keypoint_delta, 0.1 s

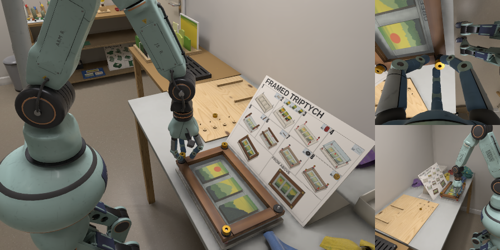R -16 584 641, 0 100 1, -97 0 26, 24, tips 0 -27 147, 16 6 149, -16 6 149. Base. Camera 1478, 0 59 81, 100 1 0

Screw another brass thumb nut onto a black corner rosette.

R503499506485500504513500496t500500500i489498496m511498496 B500500500
